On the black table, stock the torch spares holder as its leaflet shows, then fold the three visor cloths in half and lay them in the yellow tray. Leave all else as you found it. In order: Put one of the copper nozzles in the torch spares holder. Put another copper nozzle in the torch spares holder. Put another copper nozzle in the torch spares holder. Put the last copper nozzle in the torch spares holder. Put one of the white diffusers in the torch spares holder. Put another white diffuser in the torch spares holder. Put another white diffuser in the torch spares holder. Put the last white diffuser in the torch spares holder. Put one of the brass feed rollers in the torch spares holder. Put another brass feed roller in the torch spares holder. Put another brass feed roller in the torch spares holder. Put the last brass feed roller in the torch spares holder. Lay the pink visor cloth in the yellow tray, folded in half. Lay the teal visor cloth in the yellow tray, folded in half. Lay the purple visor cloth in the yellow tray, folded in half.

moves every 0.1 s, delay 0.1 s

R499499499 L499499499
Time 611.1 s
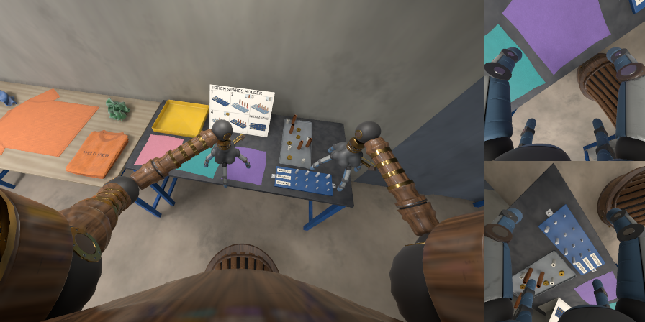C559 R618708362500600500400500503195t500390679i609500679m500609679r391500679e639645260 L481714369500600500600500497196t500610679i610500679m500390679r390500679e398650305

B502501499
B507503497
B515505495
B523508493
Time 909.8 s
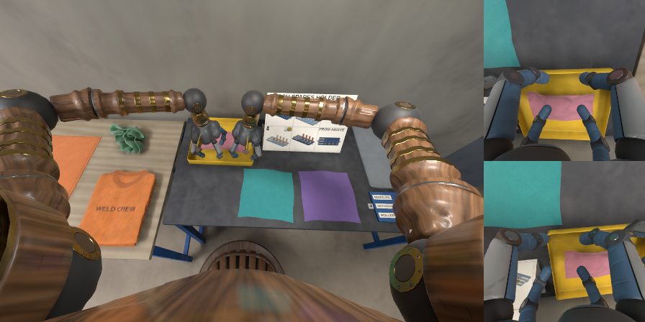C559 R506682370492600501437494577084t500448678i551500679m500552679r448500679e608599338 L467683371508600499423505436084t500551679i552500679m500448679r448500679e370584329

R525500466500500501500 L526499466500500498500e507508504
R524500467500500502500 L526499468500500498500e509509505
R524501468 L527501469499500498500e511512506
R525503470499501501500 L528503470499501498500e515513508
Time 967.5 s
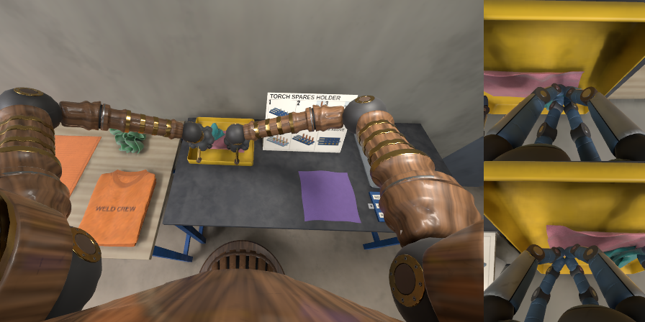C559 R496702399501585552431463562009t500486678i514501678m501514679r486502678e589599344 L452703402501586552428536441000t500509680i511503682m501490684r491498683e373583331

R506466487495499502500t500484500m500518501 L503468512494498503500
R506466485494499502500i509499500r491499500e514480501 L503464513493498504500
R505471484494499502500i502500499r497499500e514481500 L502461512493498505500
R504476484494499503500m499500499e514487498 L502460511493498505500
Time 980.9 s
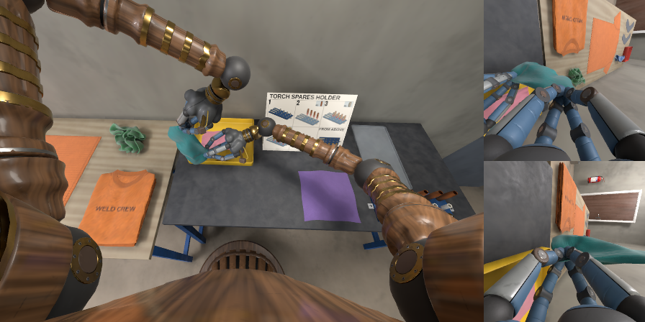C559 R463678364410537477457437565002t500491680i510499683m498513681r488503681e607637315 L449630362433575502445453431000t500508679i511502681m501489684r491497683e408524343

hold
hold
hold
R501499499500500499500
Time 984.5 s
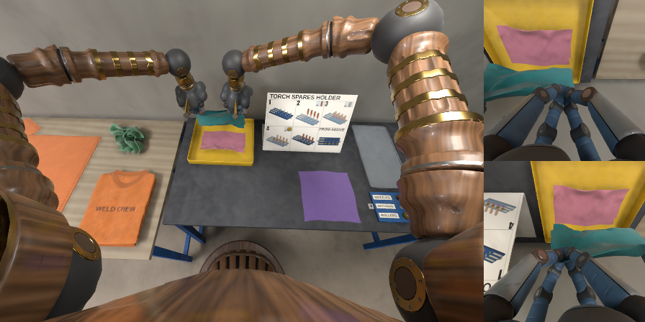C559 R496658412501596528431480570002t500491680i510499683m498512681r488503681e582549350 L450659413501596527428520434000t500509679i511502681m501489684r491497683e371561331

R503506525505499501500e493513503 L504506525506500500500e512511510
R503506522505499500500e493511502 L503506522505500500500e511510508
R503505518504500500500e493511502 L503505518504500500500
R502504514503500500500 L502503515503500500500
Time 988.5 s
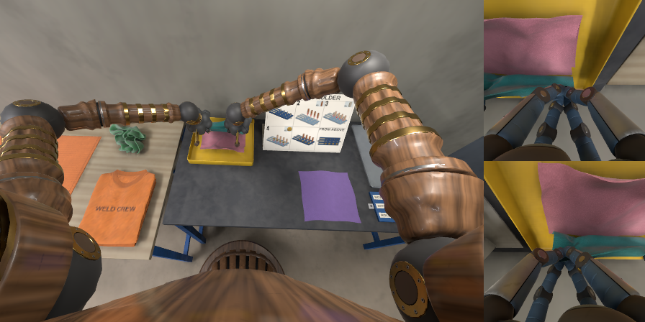C559 R496695417501585552431463562002t500491680i510499683m498512681r488503681e576574352 L449695418502586552428537442000t500509680i511503681m501489684r491497683e370591327

R501511481e499510499 L500511482
R501510482e500509499 L500509483
R501507484e501507499 L500507484
R501506485e500508499 L500506485
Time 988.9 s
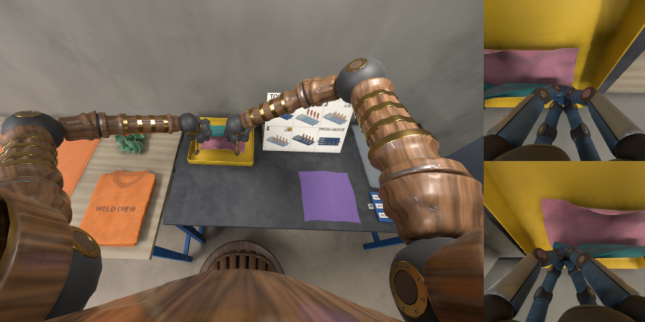C559 R496701409501585553431463562002t500491680i510499683m498512681r488503681e576578352 L449701410502585552428538442000t500509680i511503681m501489684r491497683e368595323

R501505486e500507499 L500505486
R500504487e498504500 L501504487
R500503488501500500500 L501503488
R501502491 L500502491
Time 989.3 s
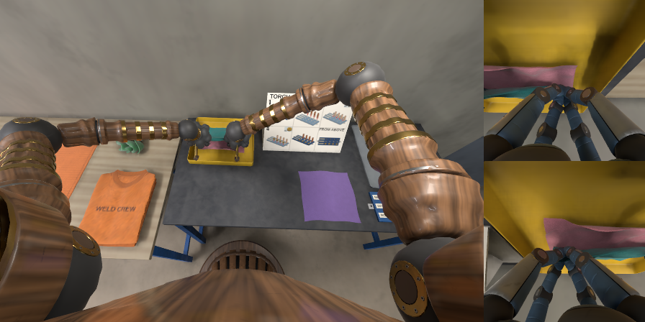C559 R496703403501585553431463562002t500491680i510499683m498512681r488503681e577579351 L449703404502585552428538442000t500509680i511503681m501489684r491497683e366598320

R501502494 L500501494
R501501497 L501501496
hold
hold
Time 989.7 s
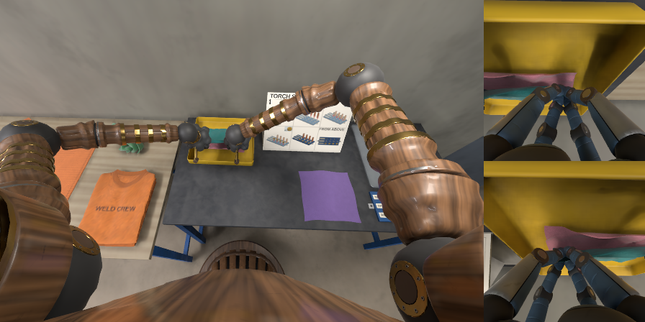C559 R496704401501585553431462561002t500491680i510499683m498512681r488503681e577580351 L449704402502585552428537442000t500509680i511503681m501489684r491497683e365599319

L501498499501500500500
hold
hold
hold
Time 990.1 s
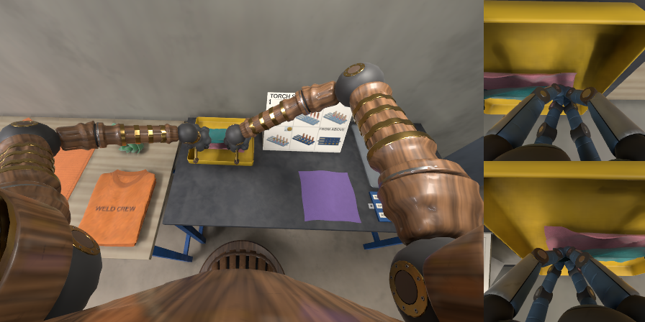C559 R496704401501585553431463561002t500491680i510499683m498512681r488503681e577580351 L449704402502585553428538442000t500509680i511503681m501489684r491497683e365599318

hold
L502499499
hold
L502499499
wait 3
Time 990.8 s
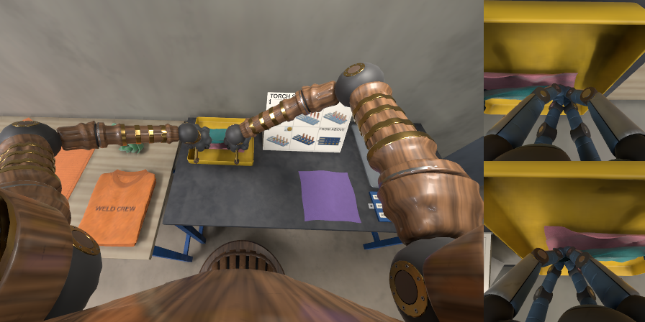C559 R496704401502585553431463562002t500491680i510499683m498512681r488503681e577580351 L449704402502585553428538442000t500509680i511503681m501489684r491497683e365599319

R501499498498500500500t500525482i460501470m502462470r539497469 L501500498498500500500t500475482i463497471m499546468r545503468
R501500497496500501500t500500494i487501486m502490488r510497488 L501500497496500501500t500502497i490497488m499518486r517503487
R501500497494500501500t500471500i526501498m502526498r472497500 L501499497494500501500t500531501i526497497m499482495r482503496
R501499496491500500500t500463501i539502498m502536500r464497500 L501499496492500500500t500536501i535497500m499459496r457502498
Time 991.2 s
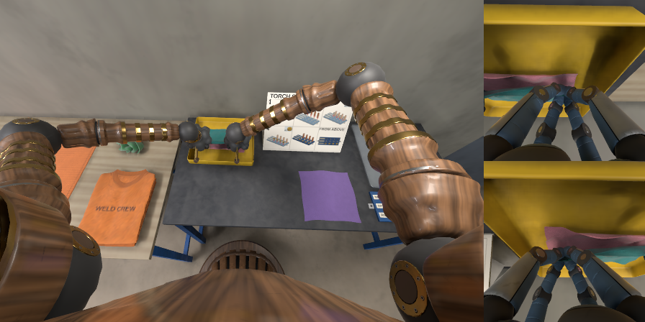C559 R496704400501587550431465563004t500489678i510498681m498512678r487502679e577580351 L449704401501587549428535441003t500512679i513504679m501490683r490498683e366598320

R501498494491500500500t500466502i540502499m502540502r461498501 L500499495491500500500t500534499i542495500m498454495r456501497
R500499492491500501500t500480499i527500499m500524501r477500499e498495501 L500499494491500501500t500519498i526499500m499468499e508485512
R501500492491500500500t500492499i511500499m500510500r490500499 L501499492490500501500t500508499i511500499m500488499r488500498
R501500492490500500500 L501499492490500500500i502500501m500498502r497500500
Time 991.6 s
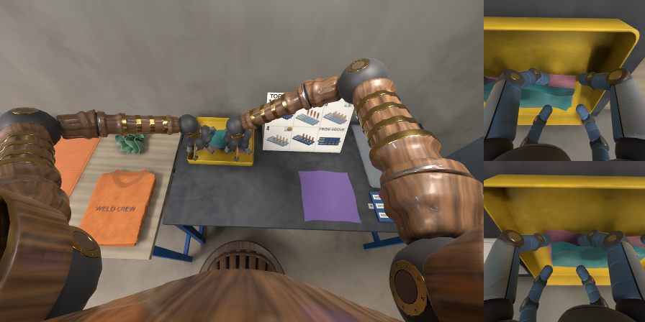C559 R496705397501593538431473567081t500450679i550500678m500551679r450500678e578578351 L449705398501593537428526436083t500551678i552500678m500448678r449500678e368593324

R501500492490500501500 L501499492491500500500i499500501m500501501
R500499493491500501500 L501499492491500500500
R500499492491500500500 L500499493491500501500
R501499492491500500500e496502500 L500499493490500501500e509493510
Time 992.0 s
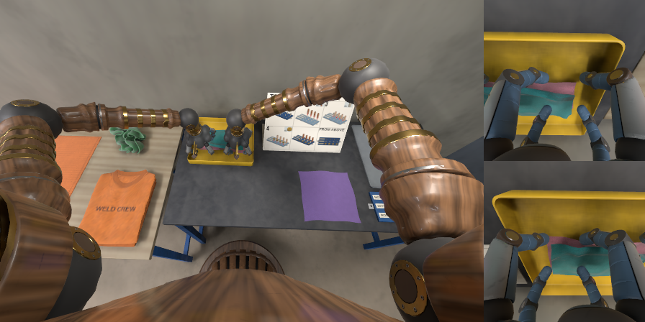C559 R496705394501597524431483570084t500448679i551500678m500552679r448500678e578578351 L449706395501597524428517433085t500552679i552500679m500448679r448500679e370589327

R501499492491500500500 L500498492490500501500e510494510
R501498493491500501500 L501498492491500500500e509497508
R500499492494500501500 L502499492
R501500491 L501499491
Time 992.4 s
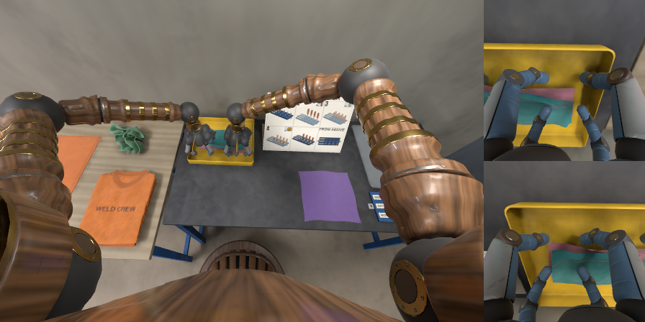C559 R496705390500599511431492572084t500448679i551500678m500552679r448500678e578578351 L449705391501599511428508431085t500552679i552500679m500448679r448500679e373586330

R500500490 L500499490
R500498491 L500498491
R501494491 L500494492
R501488493 L500488493
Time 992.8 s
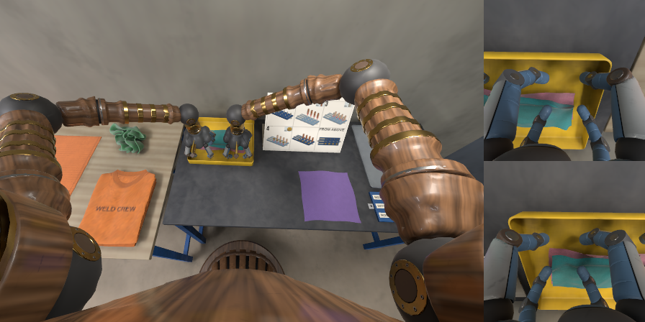C559 R495705387500599510431492572084t500448679i551500678m500552679r448500678e579578351 L449705388501599511427508432085t500552679i552500679m500448679r448500679e371586329

R501480494e502487501 L500480494
R501474494e503482501 L501475493
R501472493e504483500 L501472493e497481501
R501473493e504485500 L501473494e498482501
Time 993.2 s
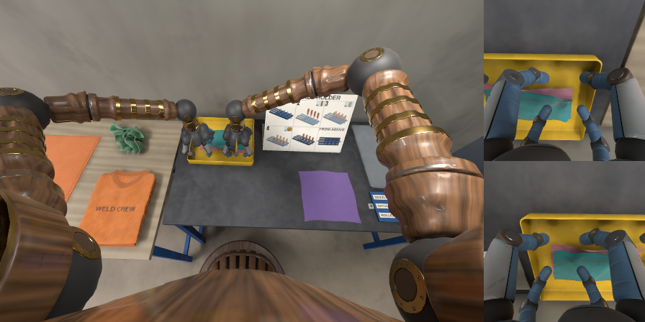C559 R496694384500599511431492572084t500448679i551500678m500552679r448500678e582570351 L448694385501599511428508432085t500552679i552500679m500448679r448500679e368579327

R501478494 L501478494
R501484494 L501484494499500500500
R500491496 L501491496
hold
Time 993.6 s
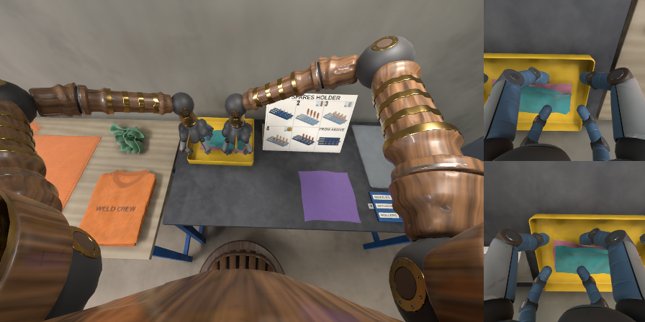C559 R495687382500599511431492572084t500448679i551500678m500552679r448500678e583565351 L448688384501599511428508431085t500552679i552500679m500448679r448500679e366575327

L501499499
hold
R502499498 L501498498t500497500i497500500m500503500r503500500
R502497495 L501496496499500499500t500492500i491500500m500508500r508500500
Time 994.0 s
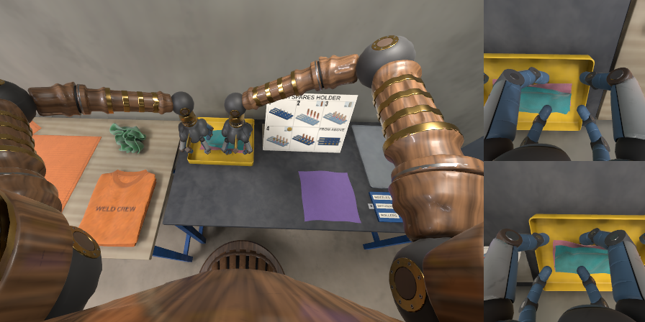C559 R495687382500599510431493572084t500448679i551500678m500552679r448500678e583565351 L448687383501599510428508432084t500551679i551500679m500448679r448500679e366575326

R503493493499500500500 L502493493499500498500t500488500i488500500m500512500r512500500
R504490489498500501500 L503489490498501496500t500488500i489500500m500512500r512500500
R506488484497500501500 L504486487497501494500t500493498i489500497m500510497r510500497
R507488481497500501500e508494498 L505485485497500492500t500499500i498500500m500501500r501500500
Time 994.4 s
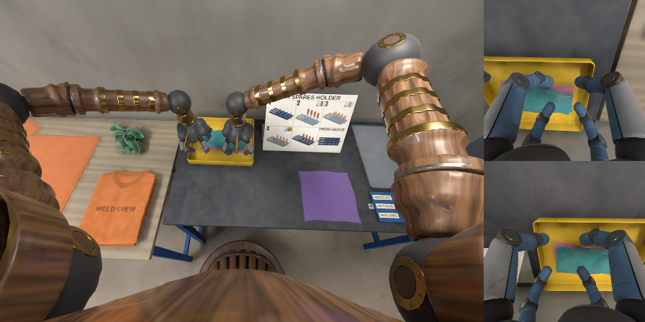C559 R497684378499600508431493572084t500448679i551500678m500552679r448500678e585564351 L449684380506600508427509432059t500539679i540500679m500460679r460500679e364574324

R508489480497500501500e511491497 L506486483497500492500t500497499i495500498m500505498r505500498
R512491479498500501500 L507488484497501491500t500487495i483500493m500517493r517500493
R517493477498500501500 L509490484498501491500t500499500i499500500m500501500r501500500e489504487
R524494474497500502500 L512491482498500490500t500493498i489500496m500510497r510500497
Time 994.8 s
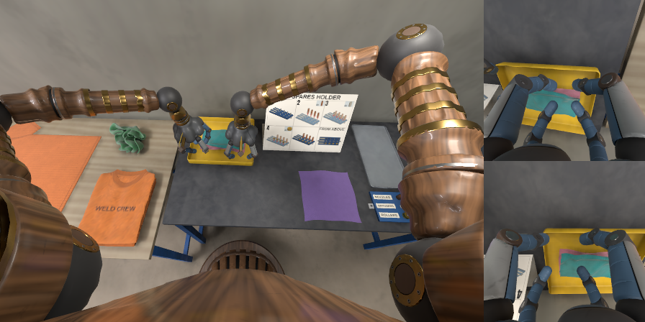C559 R501680370498600505431495573084t500448679i551500678m500552679r448500678e591559349 L452678373518598504429516432040t500530675i528500675m500471674r471500674e358574318

R530494472497501502500 L516491481498500489500t500507504i510500505m500491505r491500505
R534495470498501502500e536493486 L519492481498500489500i508500503
R537495470498501502500e535491484 L521492481498500488500
R539497472498500502500e538493481 L521494480498501488500m500496501r496500501
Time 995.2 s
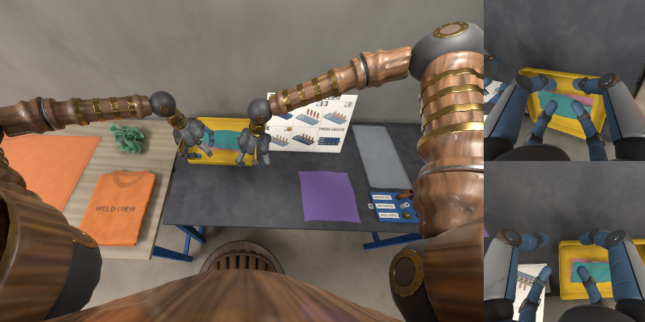C559 R514678358495600503432495573084t500448679i551500678m500552679r448500678e605556344 L460675366534594501432525431051t500536679i535500678m500465678r465500678e352579311

R539498474498500502500e538495479 L522495480498501488500t500501500
R540500477e537496478 L523496482498500488500
R541501479499501502500e537495475 L523497483499500488500
R544502481e540495471 L524498483499500489500
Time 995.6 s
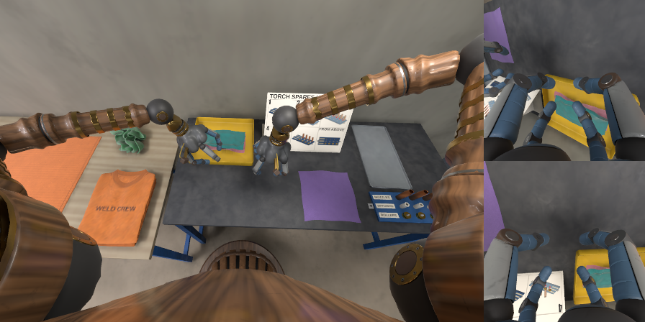C559 R531677348492600501433494574084t500448679i551500678m500552679r448500678e622553335 L470673358550587499437535431055t500537679i537500679m500463679r463500679e349587304

R548503482500500502500e539494467 L525499484499500490500
R550504483500500502500e540493463 L527499484499500489500
R551505483499500502500e539493460 L528499484500500489500
R552506483499500502500e533492460 L529500485500500489500
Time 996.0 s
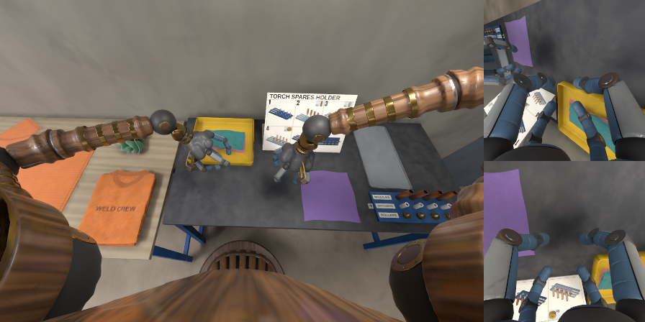C559 R551679340489599501433492574084t500448679i551500678m500552679r448500678e640550320 L481672351563577498444544430055t500537679i537500679m500463679r463500679e349597300

R552507485500501502500e529490460 L531500486500500489500
R551508486 L531500486500500489500
R549508487500500501500 L531500486500500490500
R546507488500500501500e527508454 L531500487500500490500
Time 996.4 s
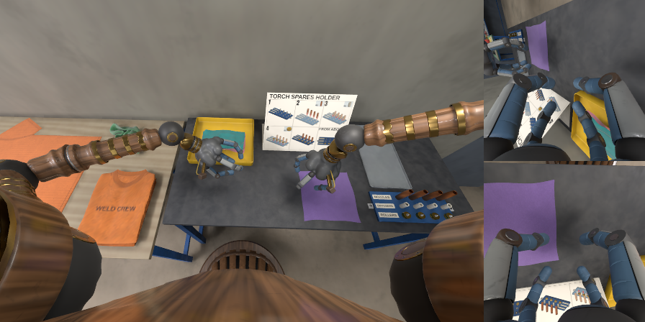C559 R573682335486599501434490574084t500448679i551500678m500552679r448500678e654546302 L495672346575566498451553430055t500537679i537500679m500463679r463500679e352610296

R544508488500500501500e526513453 L532500487500500491500
R542510488e524518452 L531500487500500492500
R540512489e518516459 L529500489500500492500
R540514490500500500500e512511467 L528501490500500492500
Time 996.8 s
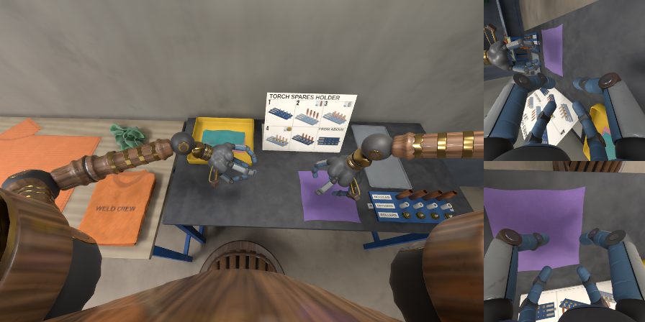C559 R592686330484599501434488574084t500448679i551500678m500552679r448500678e666550281 L509672341583556498458559431055t500537679i537500679m500463679r463500679e358621295

R539515490500500500500e512517464 L526500490500500493500
R536517490e510520467 L526500490500500494500
R533518491500501500500 L527501490500500495500
R527517493e505516479 L527502490500499495500
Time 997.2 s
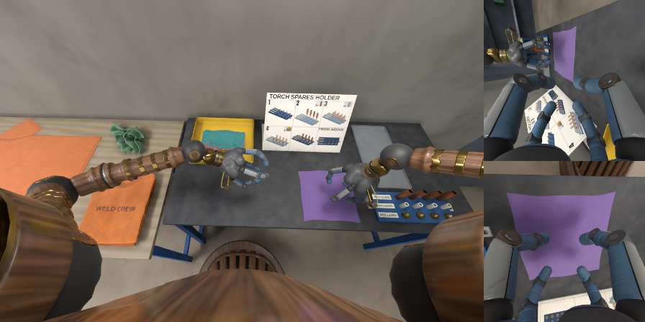C559 R611695326483598501434488574084t500448679i551500678m500552679r448500678e672558262 L523672337588547497464562430055t500537679i537500679m500463679r463500679e366632296

R520516495500500500500e505524477 L526502491500499496500
R514516496 L524502492500500496500
R509516497 L522501492500500496500
R505513498 L516501494
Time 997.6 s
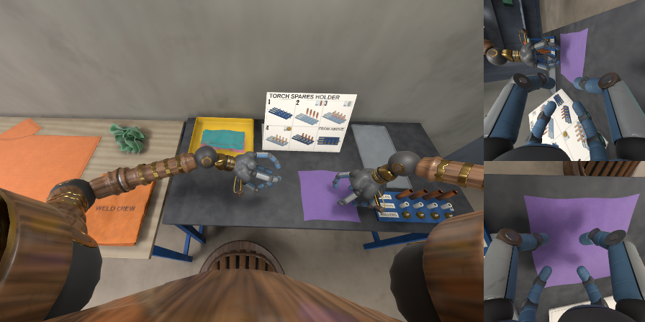C559 R618701325482598501434488574084t500448679i551500678m500552679r448500678e673565256 L533673334591542497468564430055t500537679i537500679m500463679r463500679e372638297

R503509499 L509501496
R502504499 L504500497500500499500
hold
hold
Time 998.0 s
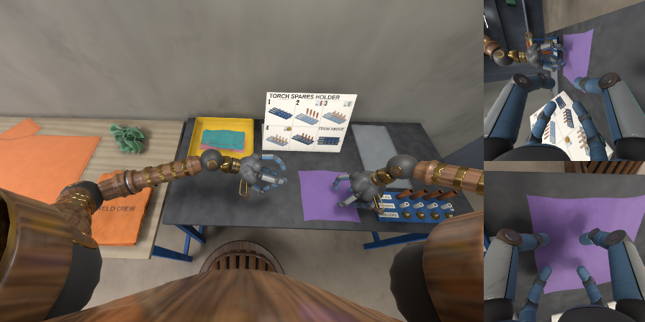C559 R620705324482598501434488574084t500448679i551500678m500552679r448500678e673568255 L538673333591541497469564430055t500537679i537500679m500463679r463500679e376641297

hold
R499499499
hold
R497499499 L497500500
R497499500
hold
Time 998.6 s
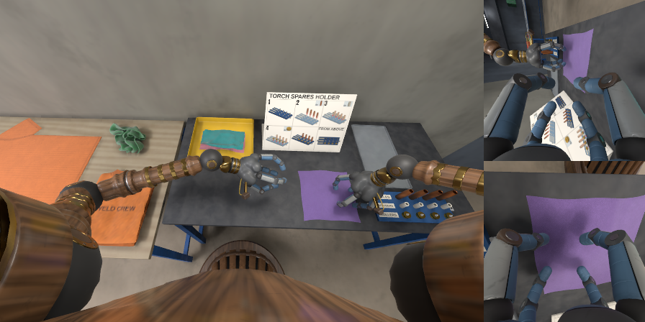C559 R619705324483598501434488574084t500448679i551500678m500552679r448500678e673568256 L537673333591541497469565430055t500537679i537500679m500463679r463500679e376641297

hold
hold
R499502499
R499504499
R499505499
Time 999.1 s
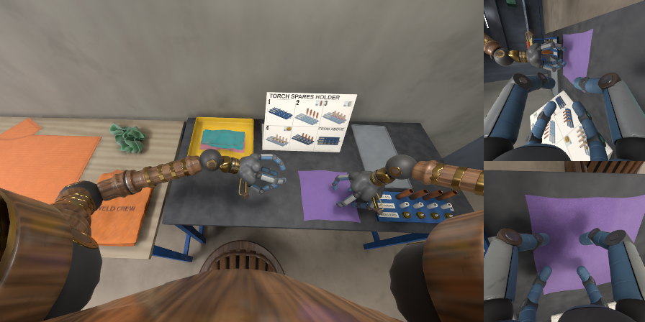C559 R619706324483598501434488574084t500448679i551500678m500552679r448500678e673568256 L537673333591541497469565430055t500537679i537500679m500463679r463500679e376641297

R499505499
R499503499
R499502499
R499501499
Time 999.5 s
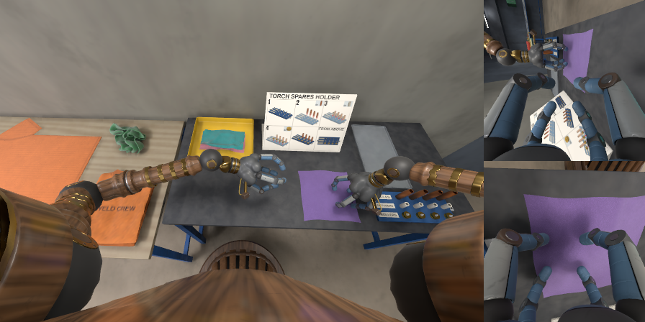C559 R619708324483598501434488574084t500448679i551500678m500552679r448500678e672570256 L537673333591541497469565430055t500537679i537500679m500463679r463500679e376641297

R499501499
hold
L499499499
Rr500500501
Rt500499501
Rt500502501i498500501m500497500r501500501
R499501499t500504500i496500500m500495500r504500500
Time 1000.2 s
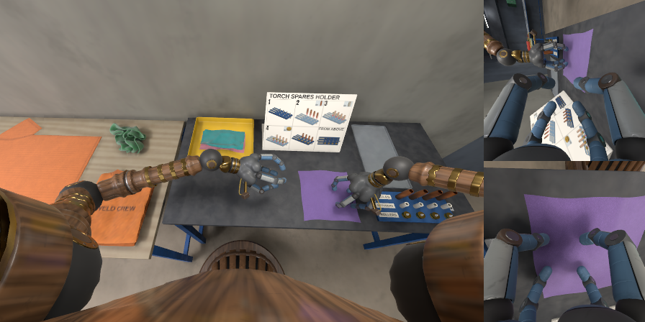C559 R619708325483599501434488574083t500449679i551500679m500552679r449500679e673571257 L537673333591541497469565430055t500537679i537500679m500463679r463500679e376641297

R500502499t500505500i495500500r505500500
R501502499t500506500i495500500m500495500r505499500
R501502499501500500500t500505500i495500500m500495500r505499500
Rt500505500i495500500m500495500r505498500
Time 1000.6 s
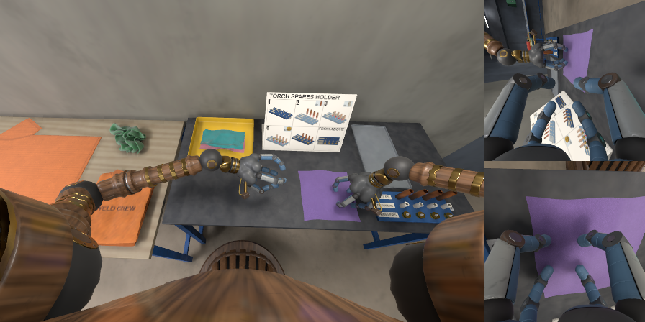C559 R620708324484599500434489574073t500453679i546500679m500546679r452501679e673571257 L537673333591541497469565430055t500537679i537500679m500463679r463500679e376641297

R500502500t500505500i495500500m500495500r505499500
R501502500t500505500i495500500m500495500r505499500
R501502501501500500500t500505500i495500500m500495500r505500500
R501502501t500505500i495500500m500495500r505500500
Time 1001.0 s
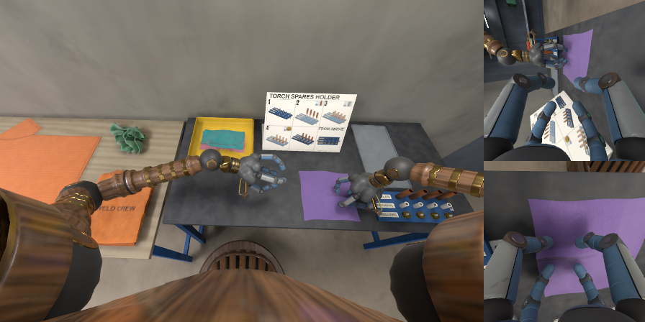C559 R621708324484599500434489575063t500458679i540500679m500540679r458500679e673571257 L537673333591541497469565430055t500537679i537500679m500463679r463500679e376641297

R501502501501499500500t500505500i495500500m500495500r505500500
R501502500501499500500t500505500i495500500m500495500r505499500
R501502500t500505500i495500500m500495500r505499500
R501502499501500500500t500505500i495500500m500495500r505499500
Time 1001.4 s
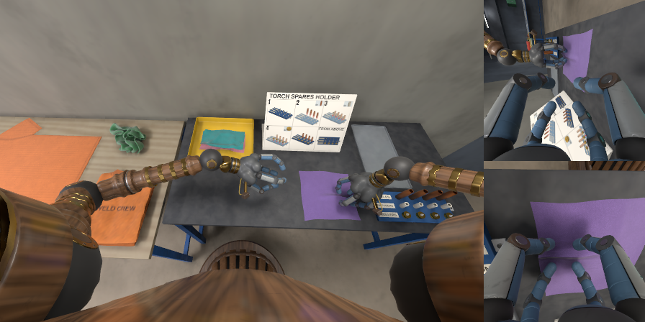C559 R622709324485599500434490575052t500463679i535500679m500535679r463501679e673570257 L537673333591541497469565430055t500537679i537500679m500463679r463500679e376641297

R501502500501500499500t500505500i495500500m500495500r505499500
R501502500t500505500i495500500m500495500r505499500
R501502500t500505500i495500500m500495500r505499500
R501502500t500505500i494500500m500495500r505499500
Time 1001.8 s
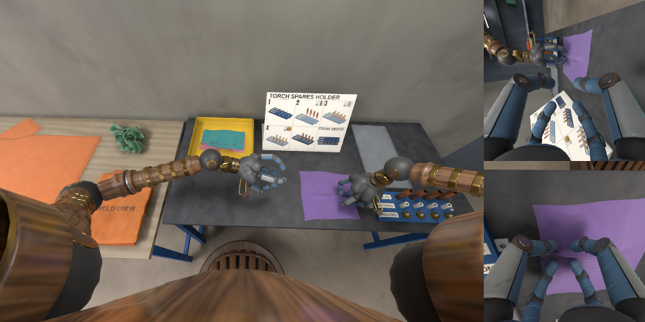C559 R623709324487599500434491575041t500468679i529500679m500529679r468501679e673570257 L537673333591541497469565430055t500537679i537500679m500463679r463500679e376641297

R501502500501499499500t500505500i494500500m500495500r505499500
R501502500t500505500i494500500m500494500r505499500
R501502500t500505500i494500500m500494500r505499500
R501502499500500500500t500505500i494500500m500494500r505499500
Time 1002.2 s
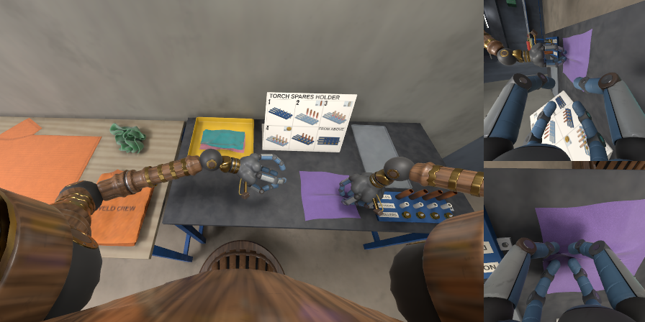C559 R624709324488599501433491574027t500475679i521500679m500522679r474502679e673570257 L537673333591541497469565430055t500537679i537500679m500463679r463500679e376641297

Rt500505500i494500500m500494500r505498500
R500502498500500500500t500505500i494500499m500494499r506498500
R501502498t500505500i493500499m500494499r506498500
R501502497500500500500t500505500i494500500m500494500r506498500
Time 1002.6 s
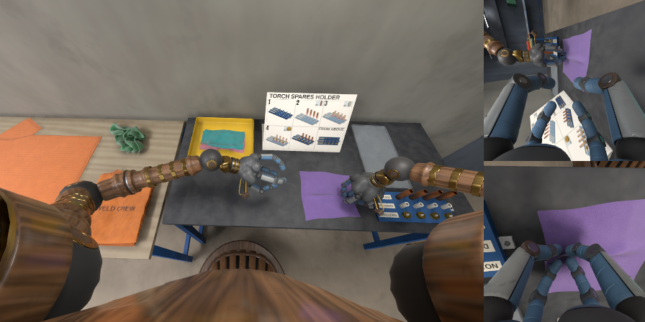C559 R625709325489599501433492574016t500481679i515500679m500516679r478502679e673570257 L537673333591541497469565430055t500537679i537500679m500463679r463500679e376641297

Rt500505500i495500500m500495500r506497500e500509495
R500502497499501500500t500505500i494500499m500494499r506497499e500514492
R500503497t500506500i491501500m501492499r507496499e500514492
R500503497499500500500t500507499m501492500r508496499e500509496
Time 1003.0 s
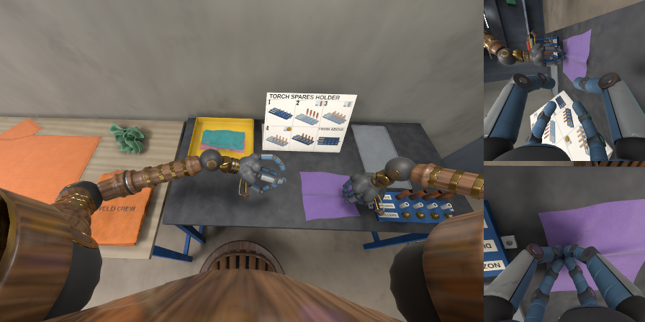C559 R626709325489599501434492574008t500485680i512499681m498513680r482504680e673572254 L537673333591541497469565430055t500537679i537500679m500463679r463500679e376641297

R500503498t500506499m502496498r507496499
R500503498t500508498i497501496r509497498
Rt500508498r510497498
Rt500509499i497501496r504496498
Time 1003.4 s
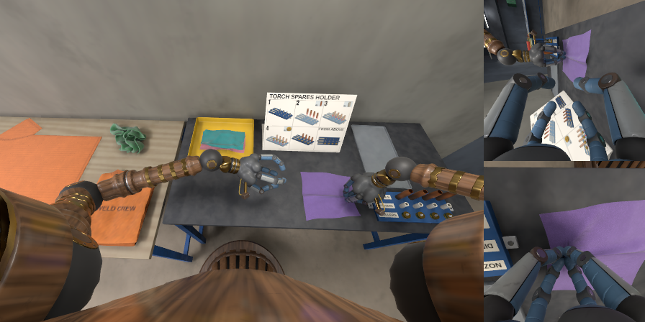C559 R626709325489599501433492574006t500489681i511500682m498514682r485504681e673574253 L537673333591540497469565430055t500537679i537500679m500463679r463500679e376641297

Rt500514492i476500490m502477488r519496489
Rt500524483i459500478m502461476r535496476
R498503498500500500500t500532475i446499463m503448463r545495464
Ri448500461
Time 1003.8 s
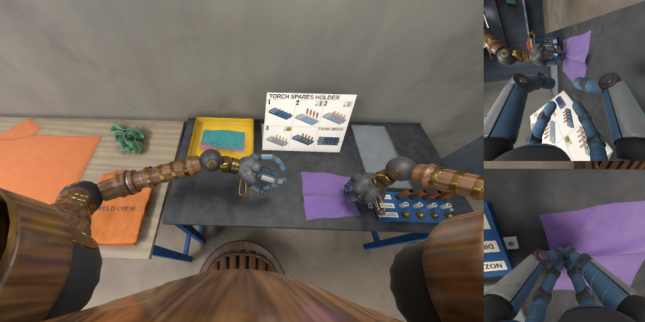C559 R626709325489599501433492574003t500491681i508500683m495513683r487503680e673574253 L537673333591540497469565430055t500537679i537500679m500463679r463500679e376641297

Rm505449461
hold
Rm505449460
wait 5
R499502499 L502500498500500501500
R499501499500500499500 L506500498500500503500
